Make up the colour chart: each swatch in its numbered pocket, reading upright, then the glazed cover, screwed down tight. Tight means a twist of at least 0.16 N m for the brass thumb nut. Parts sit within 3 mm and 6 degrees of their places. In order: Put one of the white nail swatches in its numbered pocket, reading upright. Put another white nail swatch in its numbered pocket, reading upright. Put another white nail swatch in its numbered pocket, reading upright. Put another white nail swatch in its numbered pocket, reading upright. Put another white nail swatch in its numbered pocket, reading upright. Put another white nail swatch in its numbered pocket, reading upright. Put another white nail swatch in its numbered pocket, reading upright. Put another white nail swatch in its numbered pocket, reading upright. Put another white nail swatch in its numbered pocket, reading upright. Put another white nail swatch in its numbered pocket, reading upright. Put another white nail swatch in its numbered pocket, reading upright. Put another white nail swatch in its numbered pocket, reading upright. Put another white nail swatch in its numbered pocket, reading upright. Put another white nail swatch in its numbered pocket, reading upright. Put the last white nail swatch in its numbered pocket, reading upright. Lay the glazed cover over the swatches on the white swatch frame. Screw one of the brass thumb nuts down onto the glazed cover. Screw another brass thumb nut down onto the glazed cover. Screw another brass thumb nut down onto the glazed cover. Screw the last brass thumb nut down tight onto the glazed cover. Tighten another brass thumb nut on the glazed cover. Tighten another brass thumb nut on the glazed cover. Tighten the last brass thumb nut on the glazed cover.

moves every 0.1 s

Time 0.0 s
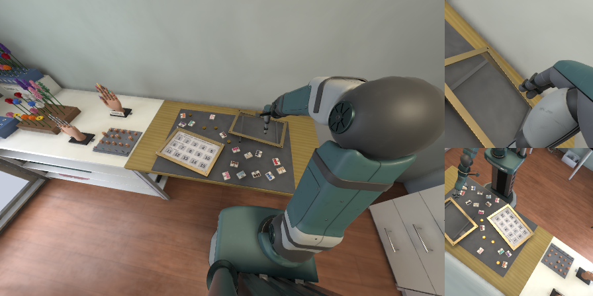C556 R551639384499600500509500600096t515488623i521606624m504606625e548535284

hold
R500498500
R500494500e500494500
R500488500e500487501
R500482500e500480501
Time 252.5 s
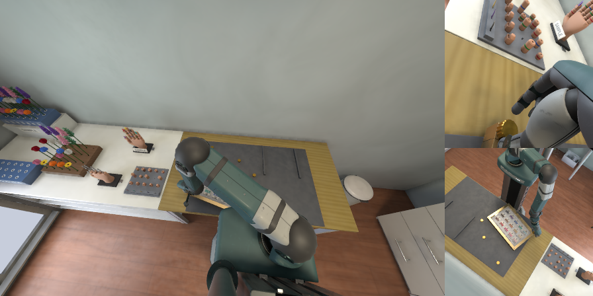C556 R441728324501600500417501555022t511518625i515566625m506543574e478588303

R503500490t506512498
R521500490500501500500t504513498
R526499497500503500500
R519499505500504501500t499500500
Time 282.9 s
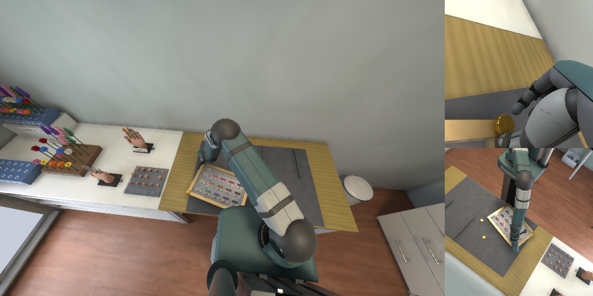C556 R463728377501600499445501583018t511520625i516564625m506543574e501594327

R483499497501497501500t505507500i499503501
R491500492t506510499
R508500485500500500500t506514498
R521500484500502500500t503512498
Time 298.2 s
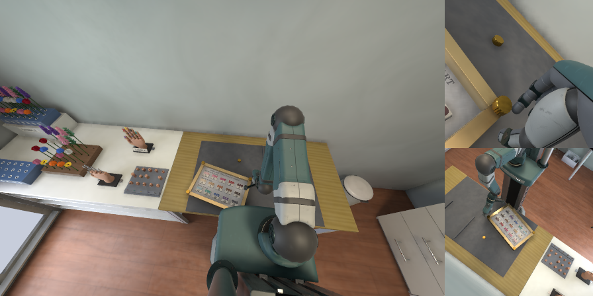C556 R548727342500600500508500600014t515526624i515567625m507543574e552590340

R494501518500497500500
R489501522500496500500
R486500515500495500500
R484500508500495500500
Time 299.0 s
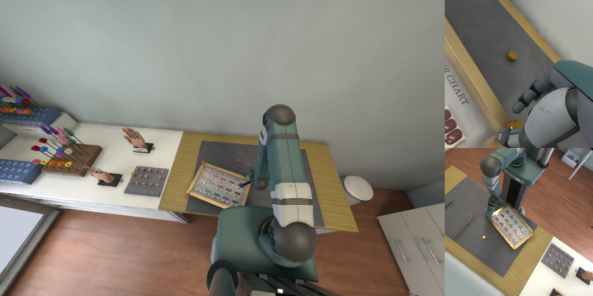C556 R541728345500600500499500600013t517528624i515567625m507543574e545589339

R514500481500504500500t500503499
R515500491500505500500t499498500
R517501492499506500500t498496501
R512500501i500491499
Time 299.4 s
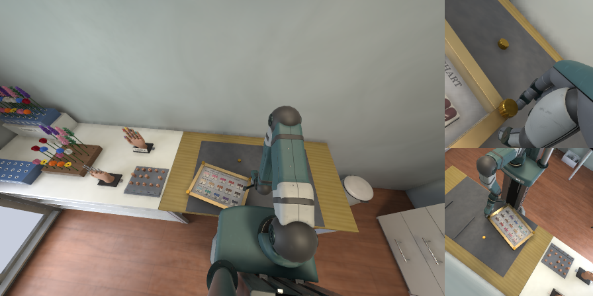C556 R546728342500600500505500600016t516528624i515574626m507543574e550591340

R502500518500500500500i501490499
R492500526500497500500
R487500518500495500500i500499500
R486499509500495500500i500502500
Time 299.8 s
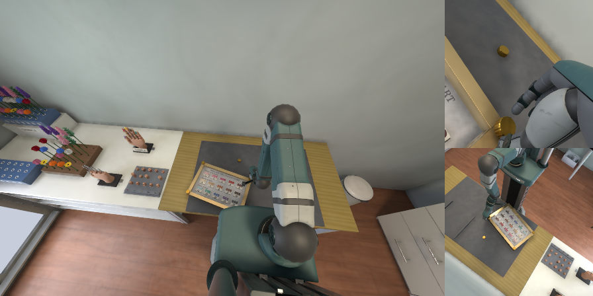C556 R544728348500600500501500600020t510519625i516565625m507543574e548589339

R484500507501495500500t505507499
R488500499t506510499
R498500483500500500500t506513498
R508500476500503500500t503511498
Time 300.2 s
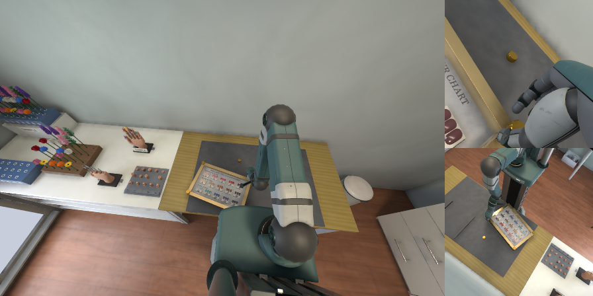C556 R541728345500600500499500600013t517528624i516567625m507543574e545589339

R514500482500504500500t501504499
R515500491500505500500t499498500
R516500492499506500500t498496501
R512500500i500491499
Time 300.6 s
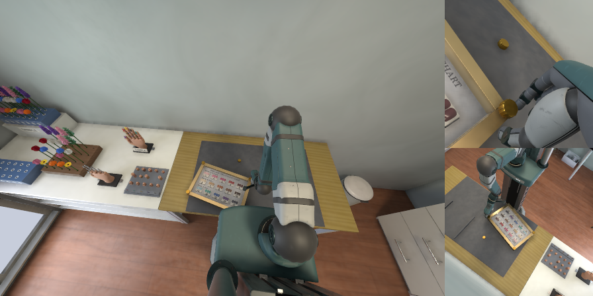C556 R547728341500600500506500600016t516527624i515573626m507543574e550591340

R502500517500500500500i500490499
R492500526500497500500i500493499
R487500519500495500500i500499500
R486500509500495500500i500502500
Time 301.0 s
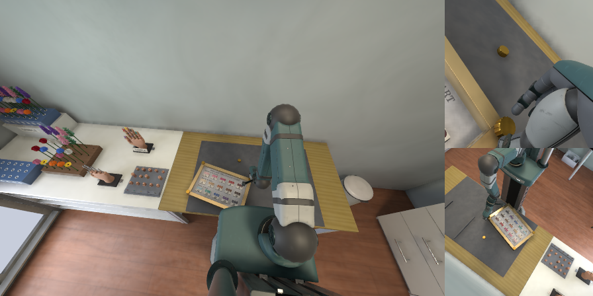C556 R544728349500600499501501600020t511519625i515565625m507543574e548589339

R484500507501495500500t505507499
R488500499t506510499
R498500483501500500500t505513499
R508500475500503500500t503511498
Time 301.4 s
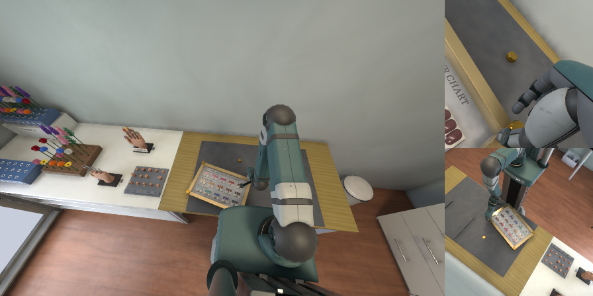C556 R541728345500600500499500600013t516527624i515567625m507543574e545589339

R514500482500504500500t500504499
R515500491500505500500t499498500i500499500
R516501492499506500500t498496501
R512500501i500491499
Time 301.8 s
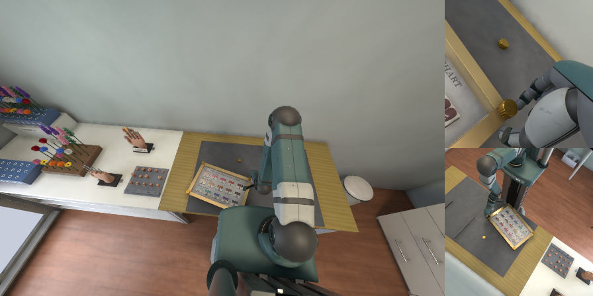C556 R547728341500600500506500600016t516527624i515572626m507543574e550591340

R502500518500500500500i501490499
R492500526500497500500
R487500518500495500500i500499500
R486499509500495500500i500502500
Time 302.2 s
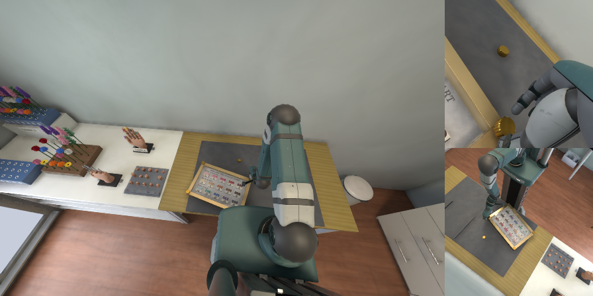C556 R544728348500600500501500600020t511519625i516565625m507543574e548589339

R484500507501495500500t505507499
R489500500t506510499
R498500483500500500500t505513498
R508500475500503500500t502512498
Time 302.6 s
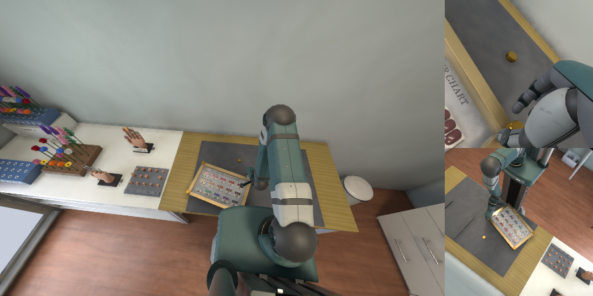C556 R541728345500600500499500600013t517527624i516567625m507543574e545589339

R513500481500504500500t500504499
R515500492500505500500t499498501
R518500496499506500500t498496501i499493499
R516500497499505500500i500491499
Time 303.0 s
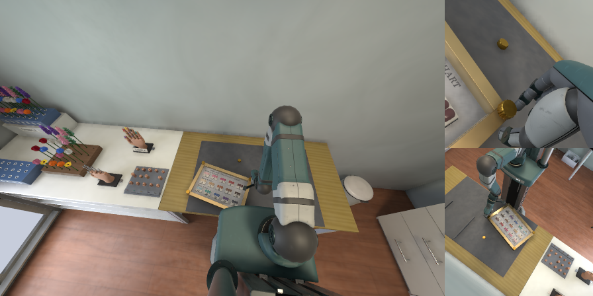C556 R547728342500600500506500600014t516527624i515570626m507543574e550591340

R509500498500503500500i500492499
Ri500498500
Ri500501500
hold
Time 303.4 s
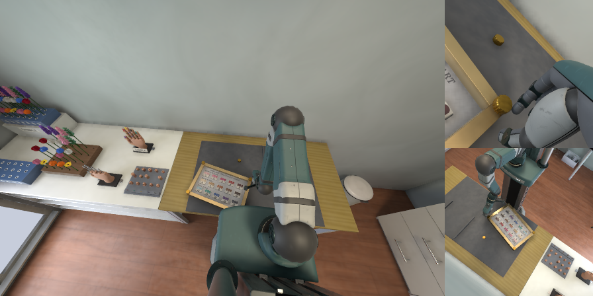C556 R548728342500600500508500600013t515527624i515566625m507543574e552591340

hold
R496500513500498500500
R490501524500496500500
R486501522500495500500
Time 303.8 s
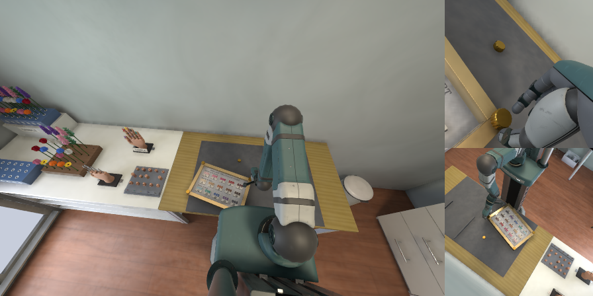C556 R546728348500600500504500600016t513524625i515567625m507543574e550590339

R485500511500495500500
R484500507500495500500
R485500505500496500500t507508499
R493500492t508512499
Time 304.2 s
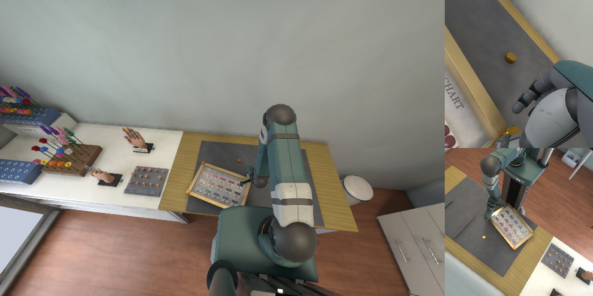C556 R541728349500600499498501600023t513517625i515567625m507543574e545589340

R503500477501502500500t506514498
R511500477501504500500t502509499
R514500487500505500500t499501500
R516500492499506500500t498497501
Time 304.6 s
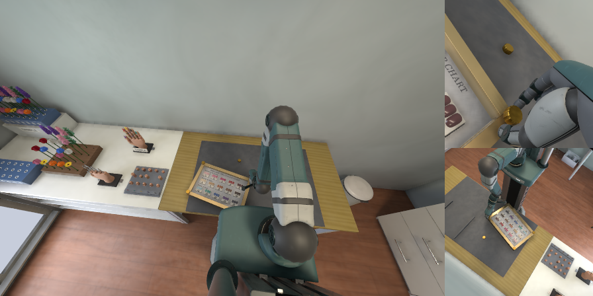C556 R545728342500600500503500600014t517530624i515574626m507543574e548591340

R516500495499505500500t498496501i500492499
R507500509500502500500i500491499
R497500524500498500500t499499500i501492499
R489500524500496500500i500498500
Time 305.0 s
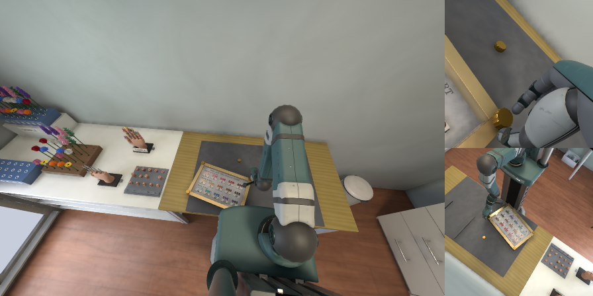C556 R546728348500600500504500600015t514524625i515565625m507543574e550590339

R486500513500495500500i500501500
R485500507500495500500
R485500505501496500500t506509499
R493500492t507512499i500501500
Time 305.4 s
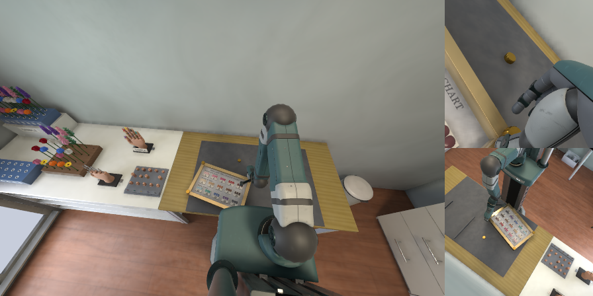C556 R540728349500600500498500600021t515520625i515567625m507543574e545589339

R503500477500501500500t504514498
R511500477500504500500t502510498
R514500487500505500500t499501500
R516501492500506500500t498497501
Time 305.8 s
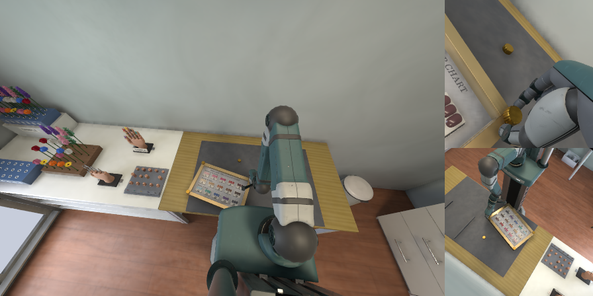C556 R545728342500600500503500600014t517530624i515574626m507543574e548591340

R516500495499505500500t498495501i500492499
R508500509499502500500i500490499
R497500524500498500500i500491499
R489500524500496500500i500498500
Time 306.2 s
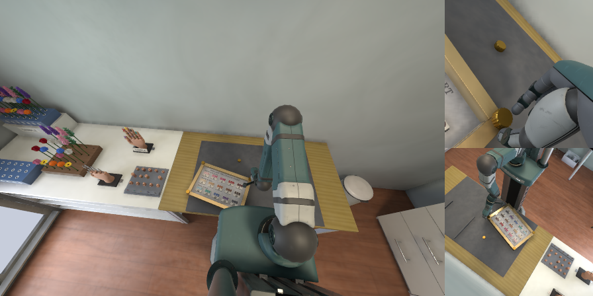C556 R546728348500600500504500600015t514524625i515564625m507543574e550590340

R486500513500495500500i500502500
R484499507501495500500t503505499
R485500505501496500500t506509499
R493500492t506513499
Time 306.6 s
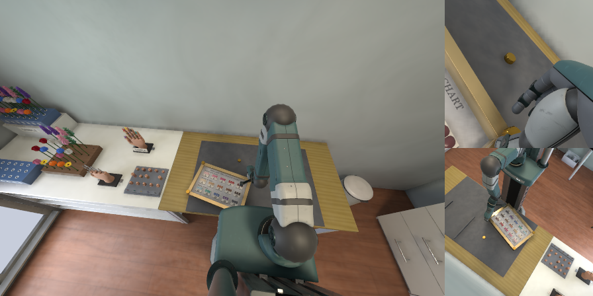C556 R540728349500600500498500600021t515520625i515567625m507543574e545589339

R503500477500501500500t504514498
R511500477500504500500t502510498
R515500487500505500500t499500500
R516501492500506500500t498496501
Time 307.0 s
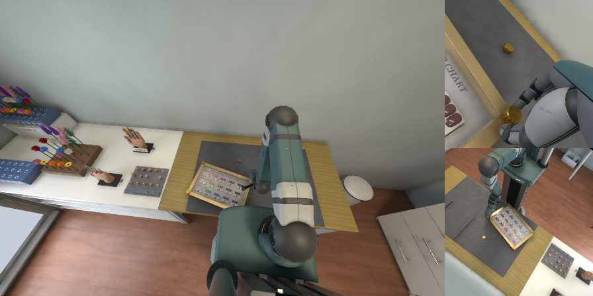C556 R545728342500600500503500600014t517530624i515574626m507543574e548591340

R515500495499505500500i500492499
R507500509499502500500i500491499
R497500524500498500500i501492499
R489500524500496500500i500497499
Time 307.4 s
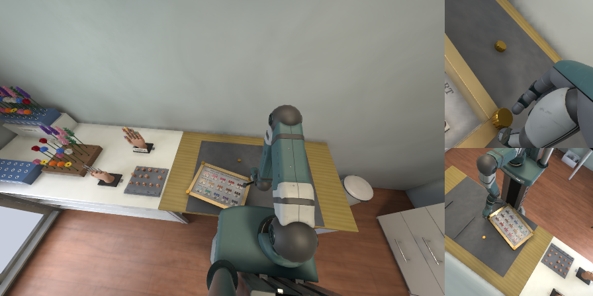C556 R546728347500600500504500600015t514524625i515565625m507543574e550590340

R486500513500495500500i500501500
R485499508500495500500
R485500505501496500500t506509499
R493500492t507513498
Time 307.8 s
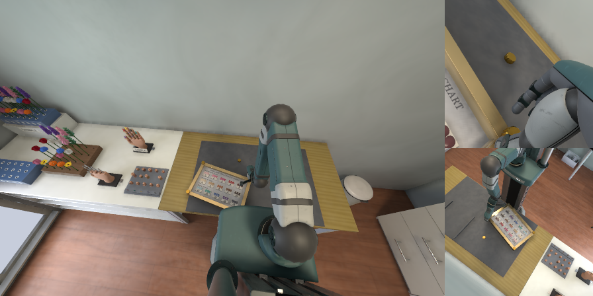C556 R540728349500600500498500600021t515520625i515566625m507543574e545589339

R503500477501502500500t504514498i500501500
R511500477500504500500t502510498
R515500487500505500500t499500500
R517500495499506500500t498497501
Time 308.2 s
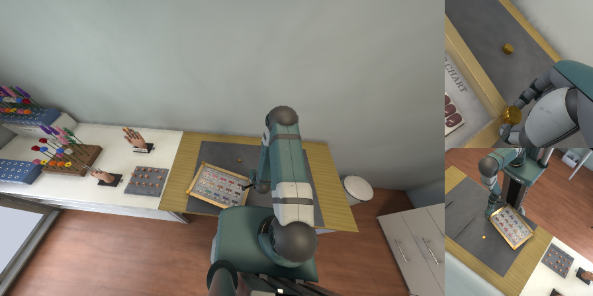C556 R545728342500600501503499600013t517530623i515574626m507543574e548591340

R518500497499506500500t498495501i500492499
R512500498i500491499
hold
Ri500499500
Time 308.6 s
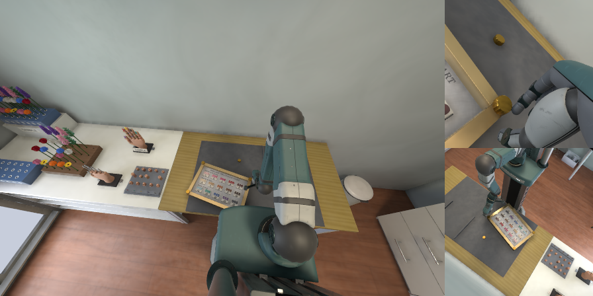C556 R548728342500600500507500600013t516526624i515565625m507543574e552591340

Ri500502500
hold
hold
R496500513500499500500
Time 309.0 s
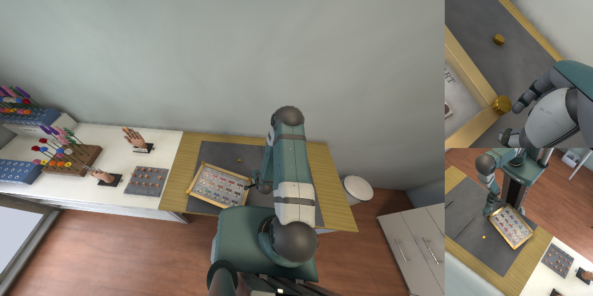C556 R548728342500600500507500600014t515526624i515567625m507543574e552591340

R491500523500497500500
R487500521500495500500
R485500510500495500500
R483500507501495500500t503505500
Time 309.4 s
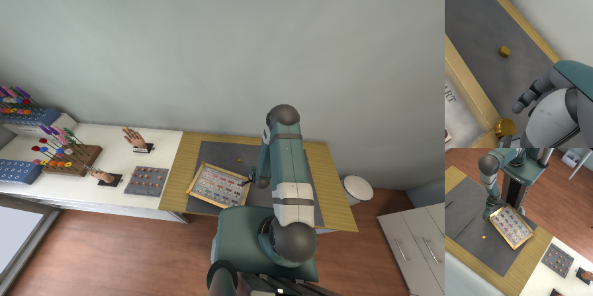C556 R543728349500600499501501600022t510518625i515567625m507543574e547589340

R485500505501496500500t506508499
R493500492t507512499
R503500477500502500500t504514498
R511500477500504500500
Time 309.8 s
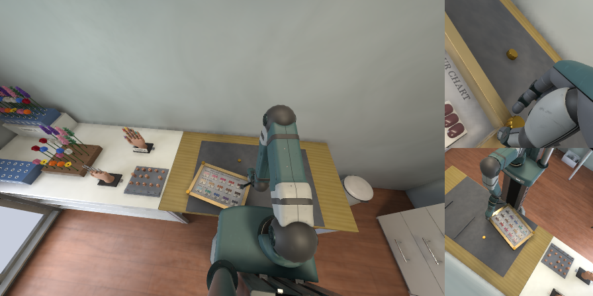C556 R542728344500600500500500600012t517529624i515568625m507543574e545590340

R514500487500505500500t499500500
R516501492500506500500t498497501
R516501495500505500500t498496501i500492499
R507500509i501490499
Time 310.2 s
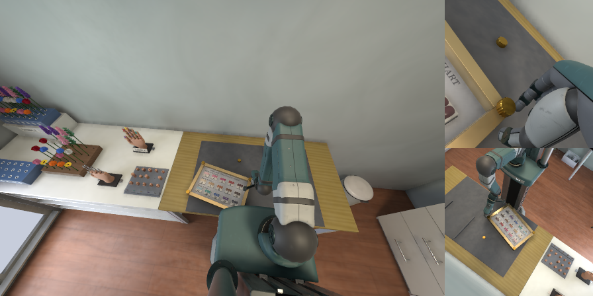C556 R547728342500600500506500600014t516527624i515569626m507543574e550592340

R497500524500498500500
R489500524500496500500i500498500
R486500513500495500500i500502500
R485499507500495500500
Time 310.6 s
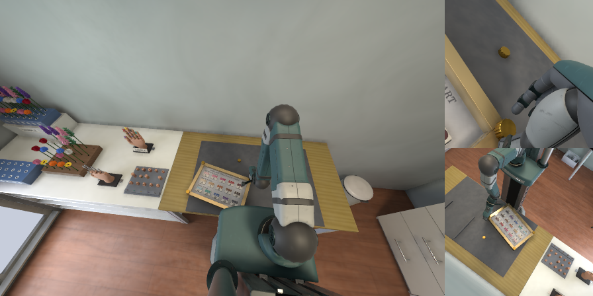C556 R543728349500600500501500600022t510518625i516566625m507543574e547589340

R485500505500495500500t506509499
R493500492500498500500t507512498
R503500477501502500500t505514498
R512500477501504501500t502509498
